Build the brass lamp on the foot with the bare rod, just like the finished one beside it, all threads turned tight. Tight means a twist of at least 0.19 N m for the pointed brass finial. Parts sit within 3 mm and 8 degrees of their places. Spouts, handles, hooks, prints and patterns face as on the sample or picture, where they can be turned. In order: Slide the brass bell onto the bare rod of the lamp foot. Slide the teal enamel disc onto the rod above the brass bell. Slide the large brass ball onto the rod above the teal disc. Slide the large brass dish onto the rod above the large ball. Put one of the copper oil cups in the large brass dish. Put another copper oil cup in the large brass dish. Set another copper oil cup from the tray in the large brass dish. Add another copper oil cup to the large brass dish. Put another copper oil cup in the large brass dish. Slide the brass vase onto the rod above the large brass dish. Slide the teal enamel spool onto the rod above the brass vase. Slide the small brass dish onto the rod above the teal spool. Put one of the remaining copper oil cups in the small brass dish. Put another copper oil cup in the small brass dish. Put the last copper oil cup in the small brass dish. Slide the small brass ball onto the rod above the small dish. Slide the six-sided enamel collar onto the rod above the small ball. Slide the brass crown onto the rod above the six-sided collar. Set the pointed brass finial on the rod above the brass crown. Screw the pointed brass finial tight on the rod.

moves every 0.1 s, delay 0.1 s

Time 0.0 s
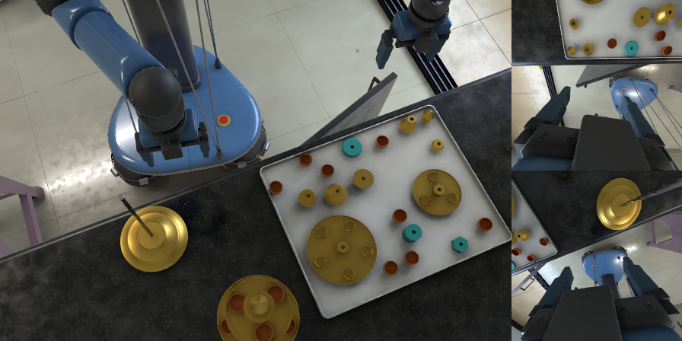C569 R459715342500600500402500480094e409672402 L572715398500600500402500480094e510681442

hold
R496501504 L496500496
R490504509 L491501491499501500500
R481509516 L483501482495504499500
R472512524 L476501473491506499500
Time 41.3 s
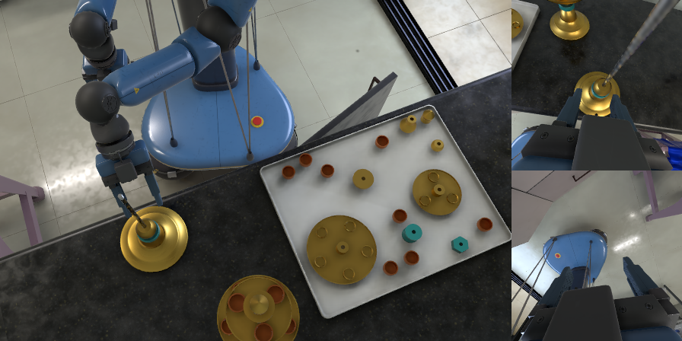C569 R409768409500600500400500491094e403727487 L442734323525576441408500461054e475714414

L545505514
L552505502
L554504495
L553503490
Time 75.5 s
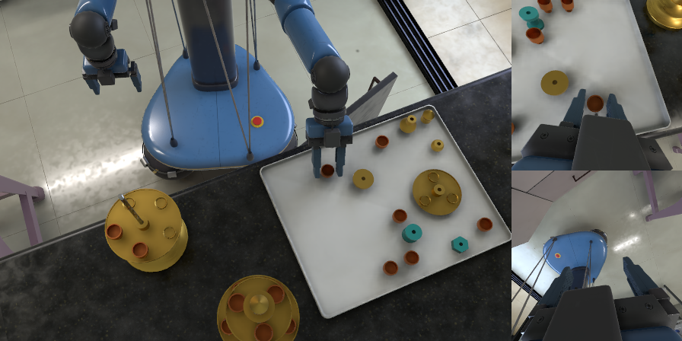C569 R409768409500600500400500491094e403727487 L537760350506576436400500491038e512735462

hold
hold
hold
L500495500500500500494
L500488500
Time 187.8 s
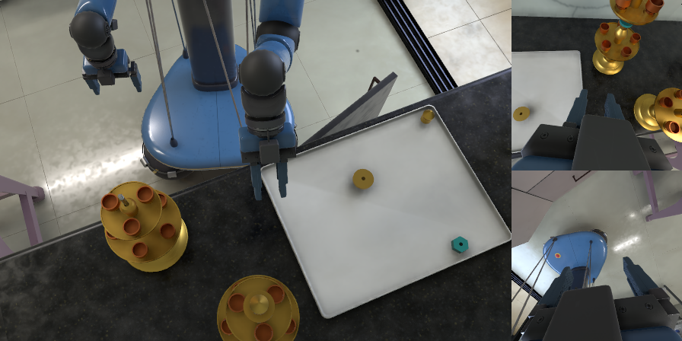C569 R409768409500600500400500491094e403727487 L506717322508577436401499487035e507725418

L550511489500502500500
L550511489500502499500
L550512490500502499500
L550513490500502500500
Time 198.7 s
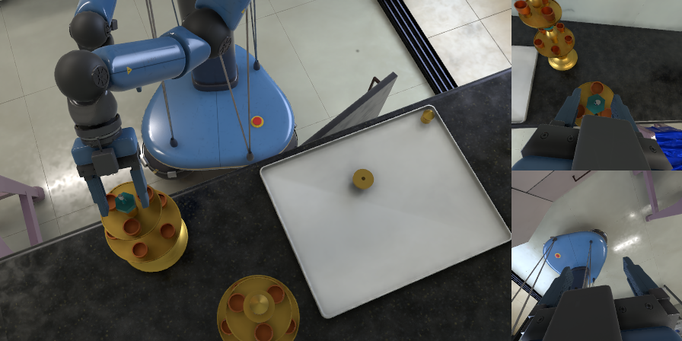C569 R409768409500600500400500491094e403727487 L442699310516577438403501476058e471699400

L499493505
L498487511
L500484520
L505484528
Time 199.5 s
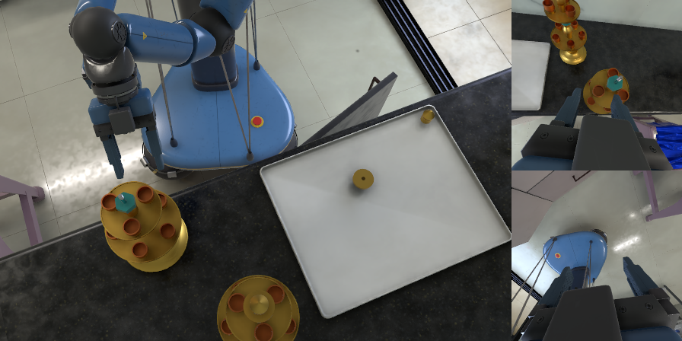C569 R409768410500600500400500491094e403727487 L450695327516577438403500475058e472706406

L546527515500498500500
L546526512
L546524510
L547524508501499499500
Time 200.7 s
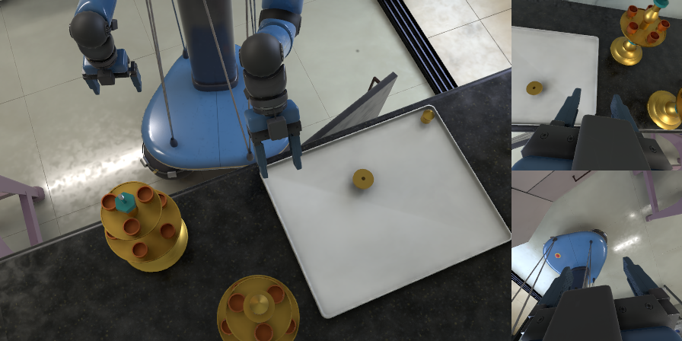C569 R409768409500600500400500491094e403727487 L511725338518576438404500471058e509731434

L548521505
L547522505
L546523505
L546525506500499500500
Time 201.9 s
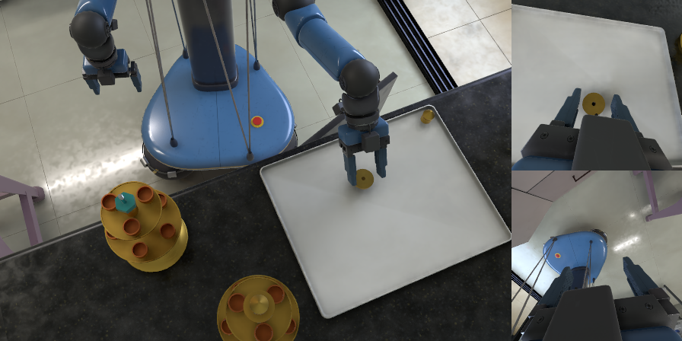C569 R409768409500600500400500491094e403727487 L558754346519577438404499470058e517735451

hold
hold
L500504499
L500508499
L500509500
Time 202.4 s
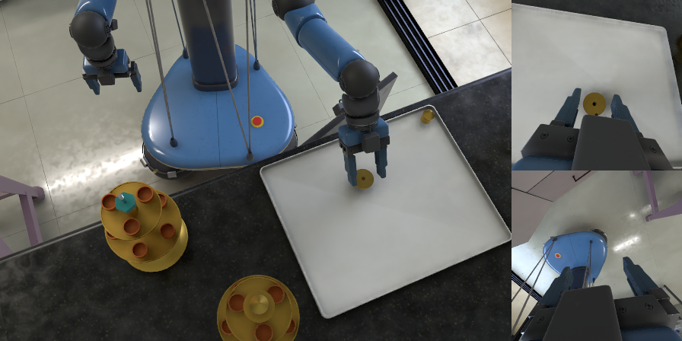C569 R409768409500600500400500491094e403727487 L558755346519576438405500470058e517735452

L500508501
L500508500
L499508500
L499506500
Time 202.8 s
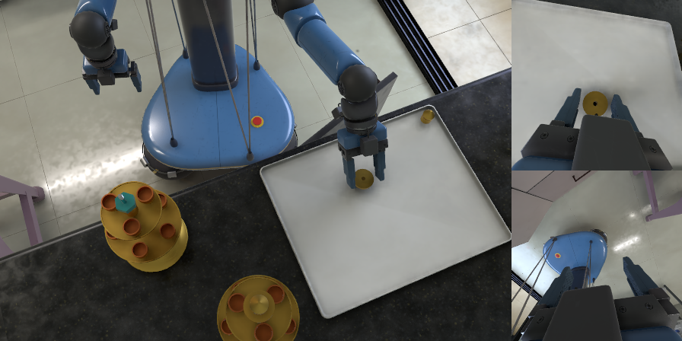C569 R409768409500600500400500491094e403727487 L558759346519576438405500470058e516735453

L500503500
hold
hold
L500500501
hold
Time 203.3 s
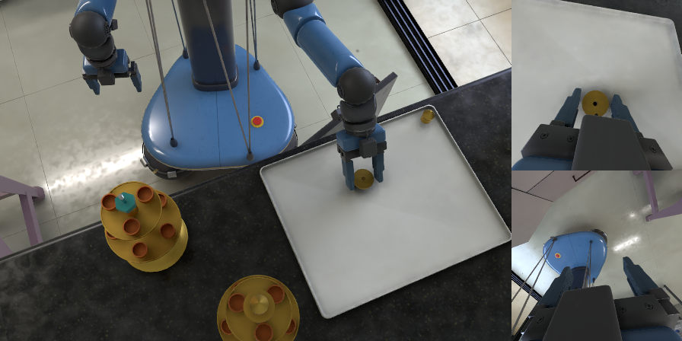C569 R409768409500600500400500491094e403727487 L558760346519576438405500470058e516735453

L500500500500500500480
hold
hold
hold
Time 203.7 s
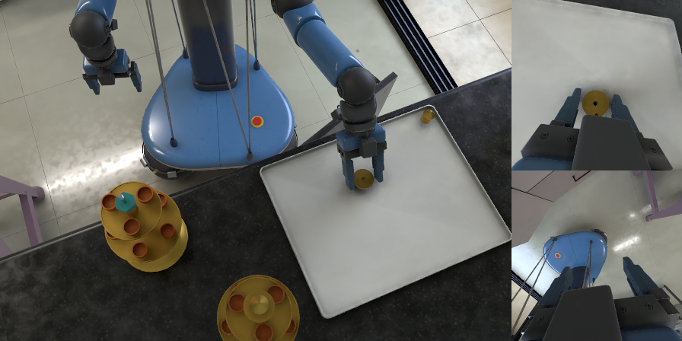C569 R409768409500600500400500491094e403727487 L558760346519576438405500470055e516735453

hold
hold
L500499500
L500492500
L498484500
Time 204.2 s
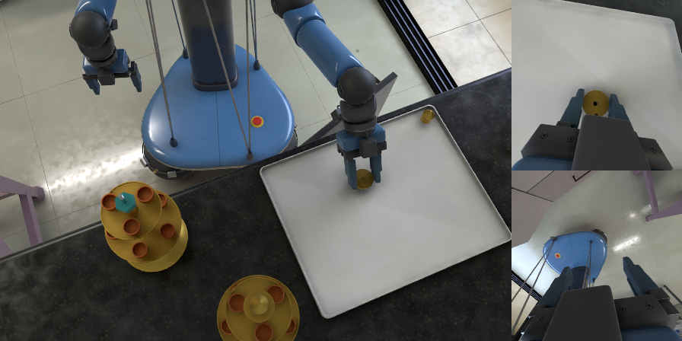C569 R409768409500600500400500491094e403727487 L558760346519577439405500470046e516735453

L491475498
L482467495
L472465492
L465466490
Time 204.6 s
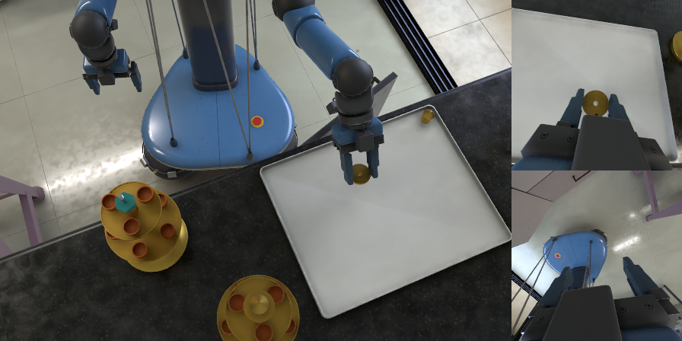C569 R409768409500600500400500491094e403727487 L553748344519576438405500470046e517735451

L461468488
L459470488500500500500
L458471488
L457472488
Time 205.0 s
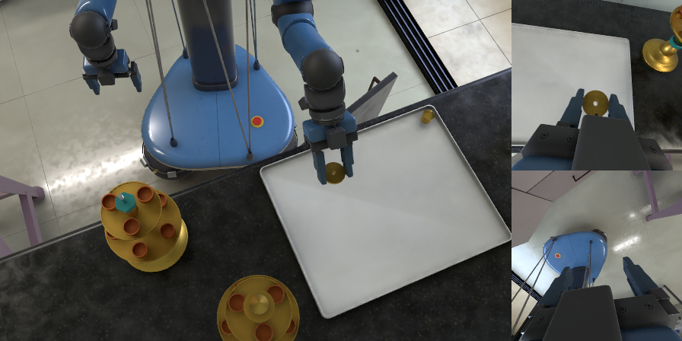C569 R409768409500600500400500491094e403727487 L535735339519577439405500470046e516734443

L457472488
L458472488
L458472488
L458473489
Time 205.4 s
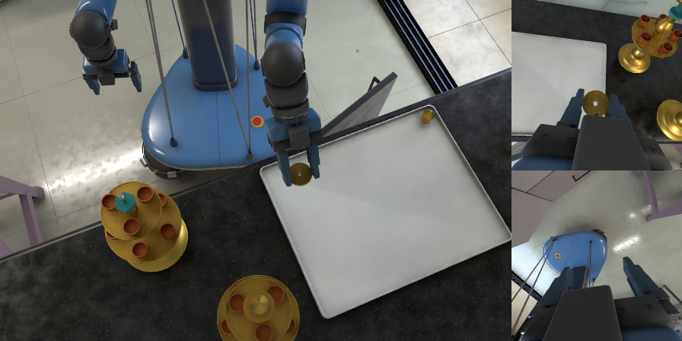C569 R409768409500600500400500491094e403727487 L517723333520577439405500470046e511731431

L458472488
L458472488
L458472488
L458472488
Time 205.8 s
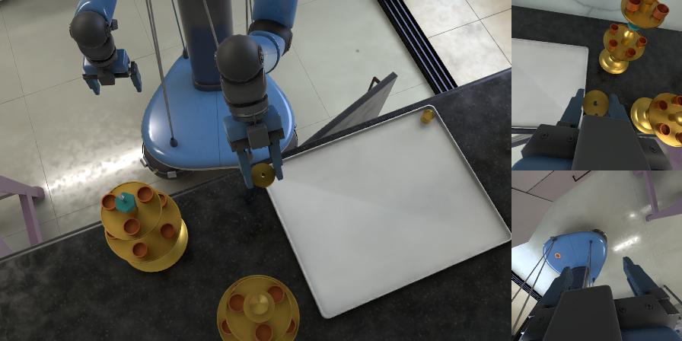C569 R409768409500600500400500491094e403727487 L498711328519577439405500470046e503725418

L458472488
L458472488
L457473488
L457473488
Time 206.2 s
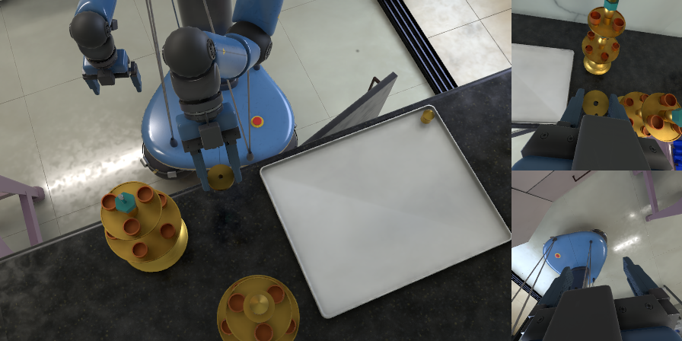C569 R409768409500600500400500491094e403727487 L480699322520577439405500470046e491715407

L457474488
L456475487
L456477487
L457480487
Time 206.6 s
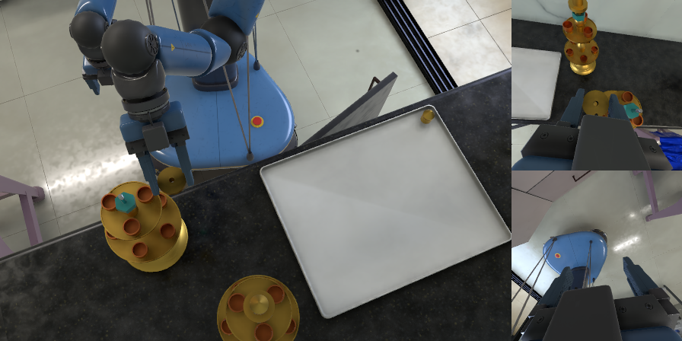C569 R409768409500600500400500491094e403727487 L460688316520577439405500470046e478703399

L461486489
L467493491
L477499493
L487502496
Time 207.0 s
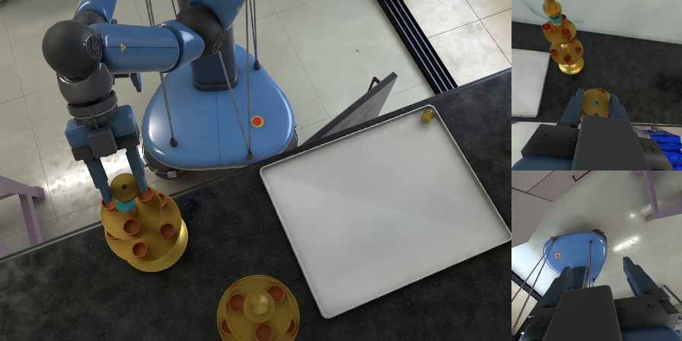C569 R409768409500600500400500491094e403727487 L444683311520577439405500470046e468692396

L494501498
L498500500
hold
hold
hold
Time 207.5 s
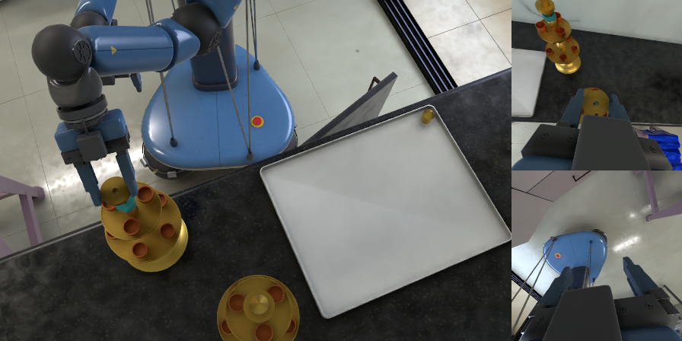C569 R409768409500600500400500491094e403727487 L442684310519577439405500470046e467690396

hold
hold
L501500500
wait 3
L500500501
L500502501499500501500
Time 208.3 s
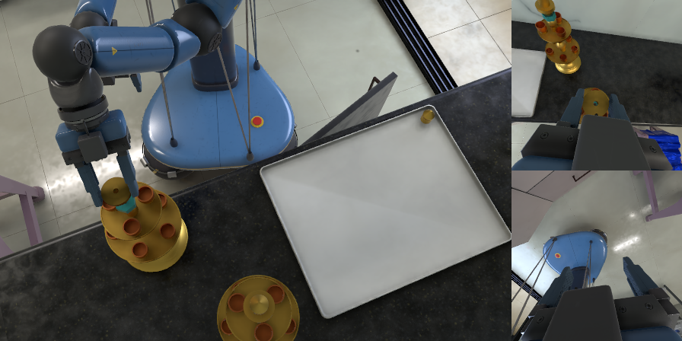C569 R409768409500600500400500491094e403727487 L442684310519577439405500470046e467690396

L500503501
L500503501
L500503500
L500504500
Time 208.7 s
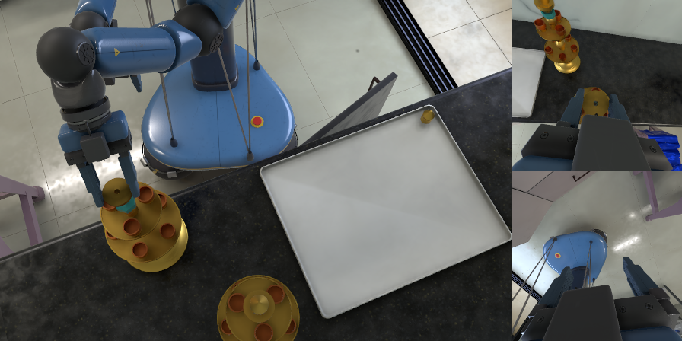C569 R409768409500600500400500491094e403727487 L442686310519576438405499470046e467692397

L500506501
L500508501
L500512501
L501513500
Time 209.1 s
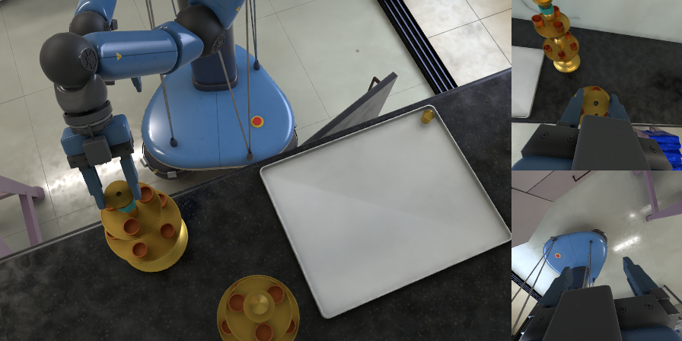C569 R409768409500600500400500491094e403727487 L442689310519576438405499470046e468693397

L500511500
L500508500
L500505501
L500502501
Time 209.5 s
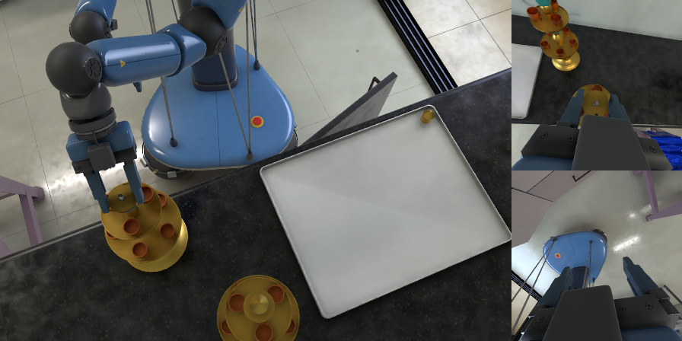C569 R409768409500600500400500491094e403727487 L442694310519576438405499470046e469696399

hold
hold
L500501500501500500513
hold
hold
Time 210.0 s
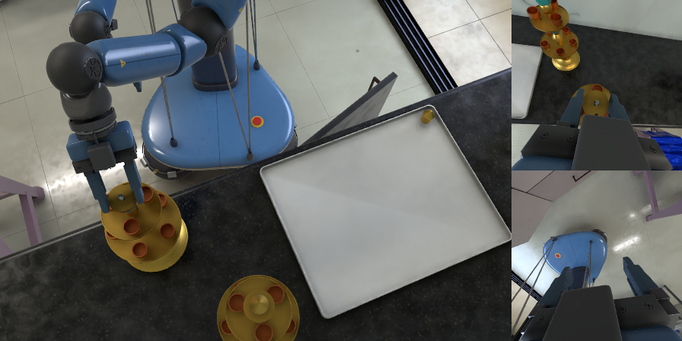C569 R409768409500600500400500491094e403727487 L442694310519576438405499470046e469696399

hold
hold
hold
L500496503
L498490508
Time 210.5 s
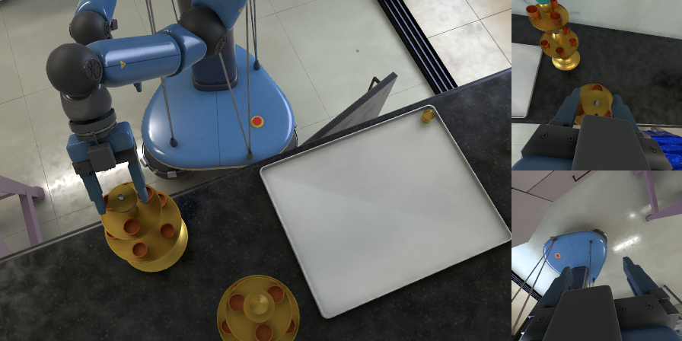C569 R409768409500600500400500491094e403727487 L442695310519577438405499470059e469696399

L497486516500501500500
L499485526500502500500
L506493533500504500500
L516508536500507499500
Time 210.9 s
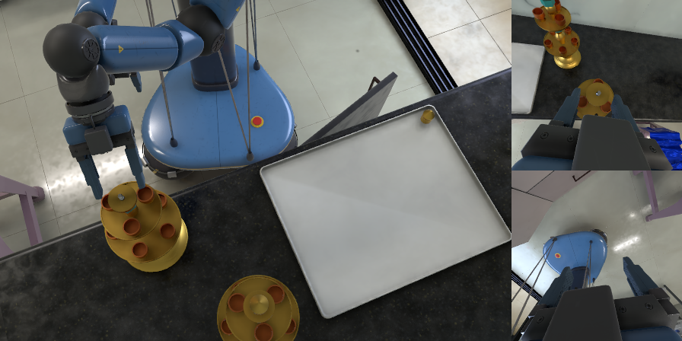C569 R409768409500600500400500491094e403727487 L441689317517577438404499472059e468697401

L526520534500509499500
L533525530500511500500
L538526524500512500500
L541526521501511499500
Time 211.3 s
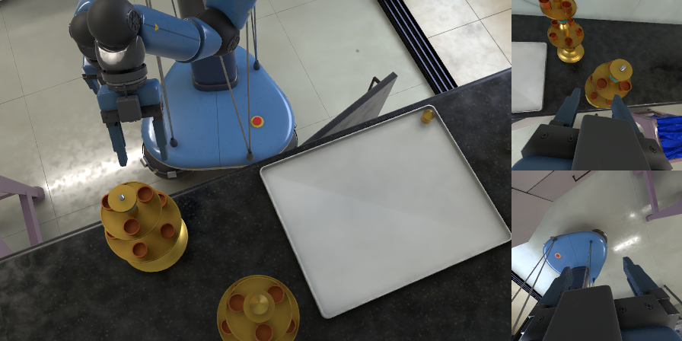C569 R409768409500600500400500491094e403727487 L451696332509576436401499485059e476712411

L544524519501510499500
L545522517500509500500
L546520516500508500500
L547518515501507500500
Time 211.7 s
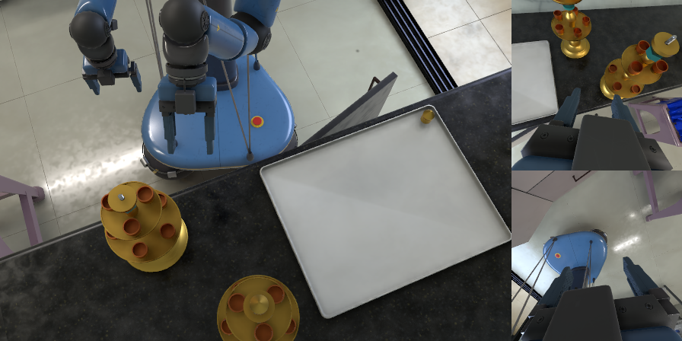C569 R409768409500600500400500491094e403727487 L469706340499576435400499501059e493725422

L548516514500507500500
L548515514500506499500
L548515515500505499500
L548514514500505500500
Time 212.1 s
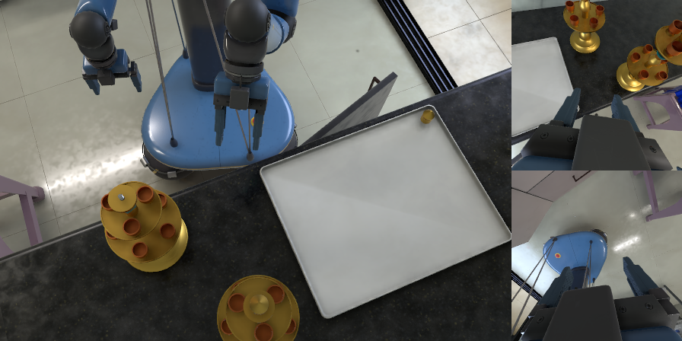C569 R409768409500600500400500491094e403727487 L490714347492576436401500512059e507731433

L549513514500505500500
L550512513500504499500
L550512514501503499500
L549513514501503500500
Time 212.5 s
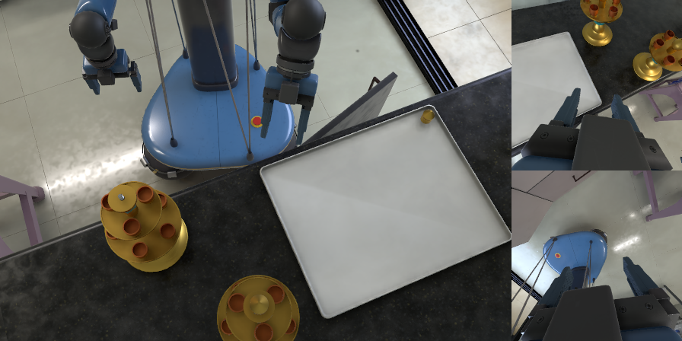C569 R409768409500600500400500491094e403727487 L511719354487576436402500519059e514734444

L549513514500503500500
L549512515500503499500
L549512515500502499500
L549513516500502500500
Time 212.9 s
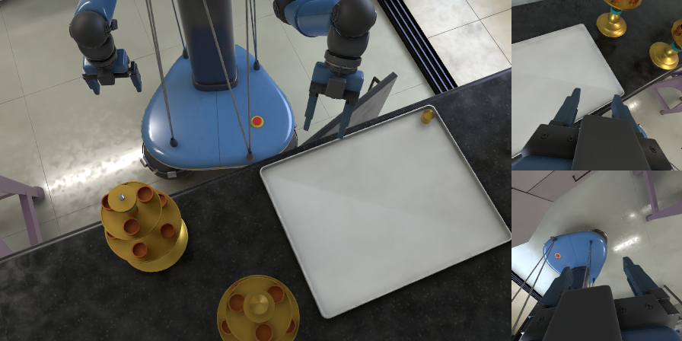C569 R409768409500600500400500491094e403727487 L533725361484576437403500525059e518735450

L549514516500502500500
L549514516501502499500
L549515517
L548515517500501499500
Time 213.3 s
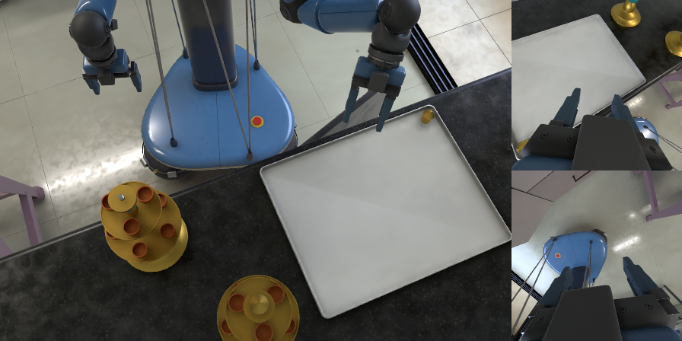C569 R409768409500600500400500491094e403727487 L554731368481576438404500528059e522735451

L547516518500501500500
L547516518500501500500
L547518519501501499500
L545519519501501499500
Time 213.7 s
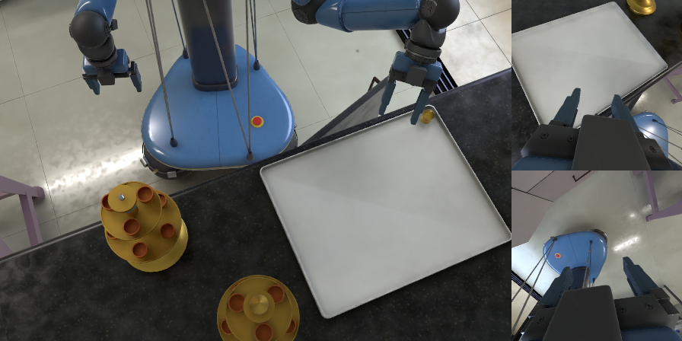C569 R409768409500600500400500491094e403727487 L575738376480576438405500530059e529734450

L541518518
L534516516
L525513512
L517510508
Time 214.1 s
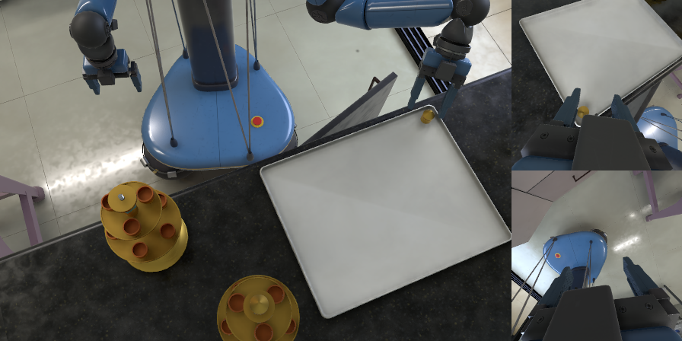C569 R409768409500600500400500491094e403727487 L593746385479576439405500531059e537732449

L509507505
L504503502
L501500500500500500500
hold
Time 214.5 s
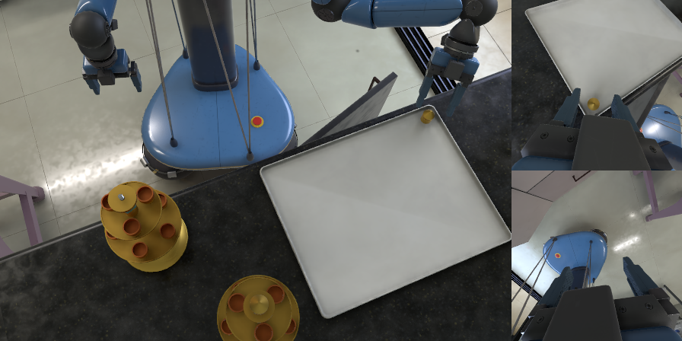C569 R409768409500600500400500491094e403727487 L598749387480577439405500531059e539731450

hold
L500500500
hold
L500500500500500500478
L500501500
L500502500
L500502500
L500502500
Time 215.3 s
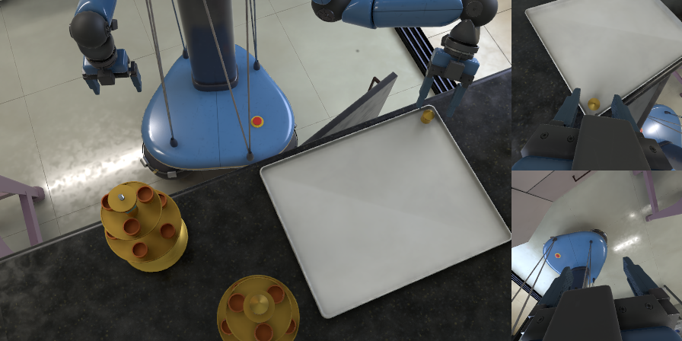C569 R409768409500600500400500491094e403727487 L598749387480576439405500531059e539731450

L500502500
L500502500
L500502500
L500505500
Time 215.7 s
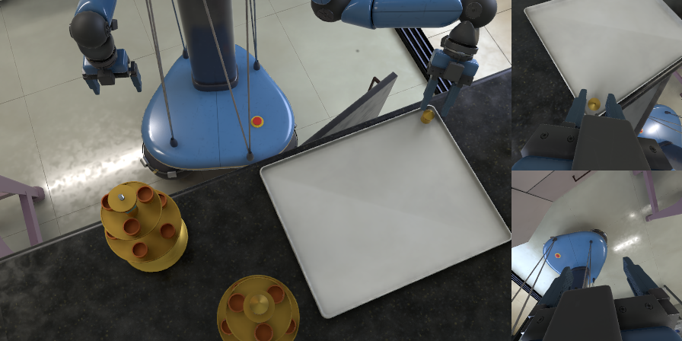C569 R409768409500600500400500491094e403727487 L598750387480576439405500531037e539731450

L500511500
L500515500
L500516500
L499513500
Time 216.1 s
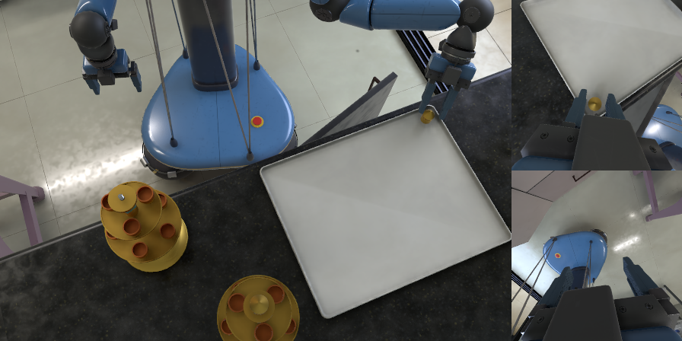C569 R409768409500600500400500491094e403727487 L598755387480576439405500531037e538731450

L499507500
L500503500
hold
hold
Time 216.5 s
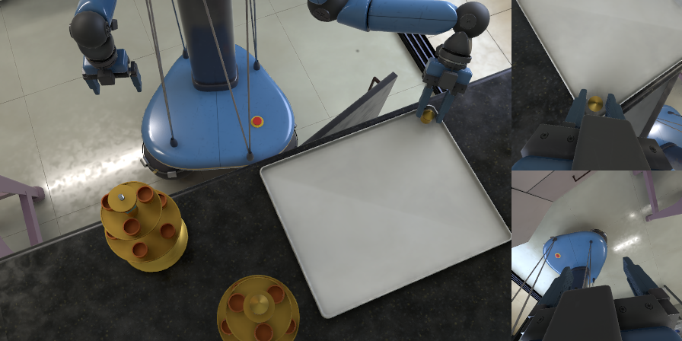C569 R409768409500600500400500491094e403727487 L598759387480576439405500531037e537732450

hold
L500499500500500500481
hold
hold
hold
